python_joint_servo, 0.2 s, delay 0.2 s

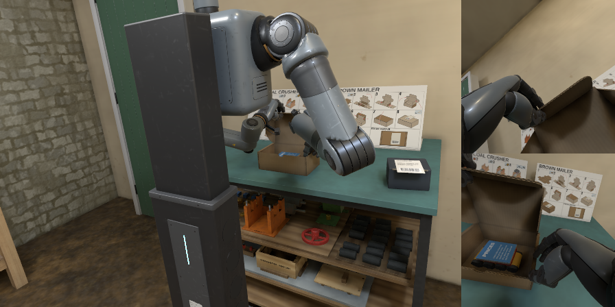R joints -14 32 -33 124 0 -55 69, 446 -125 94, 8 44 -89, 97 -25 -4, 26, tips 17 24 124, 25 67 124, 6 68 124, -14 63 121. L joints 23 36 -74 101 -78 -75 112, 512 17 236, 92 -4 -39, -38 2 -92, 2, tips 17 -35 124, 24 -53 124, 6 -54 123, -13 -53 121. Torso joints 761. Base. Camera -665 -506 482, 79 53 -30, 53 -84 -10
right.servo_j([-0.242, 0.555, -0.583, 2.160, 0.004, -0.955, 1.197])
right.gripper.move(0.026)
right.move_thumb(0.017, 0.024, 0.124)
right.move_index(0.025, 0.067, 0.124)
right.move_middle(0.006, 0.068, 0.124)
right.move_ring(-0.014, 0.063, 0.121)
left.servo_j([0.400, 0.629, -1.283, 1.766, -1.353, -1.308, 1.949])
left.gripper.move(0.002)
left.move_thumb(0.017, -0.035, 0.124)
left.move_index(0.024, -0.053, 0.124)
left.move_middle(0.006, -0.054, 0.123)
left.move_ring(-0.013, -0.053, 0.121)
torso.move(0.761)
base.move(0.000, 0.000, 0.000)

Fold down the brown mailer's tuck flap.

right.servo_j([-0.233, 0.548, -0.589, 2.129, 0.010, -0.959, 1.197])
right.move_thumb(0.017, 0.025, 0.124)
right.move_index(0.025, 0.069, 0.125)
left.servo_j([0.437, 0.596, -1.088, 2.176, -0.608, -1.377, 1.319])
left.gripper.move(0.025)
left.move_thumb(0.017, -0.022, 0.124)
left.move_index(0.025, -0.069, 0.124)
left.move_middle(0.006, -0.068, 0.124)
left.move_ring(-0.014, -0.066, 0.121)
torso.move(0.760)
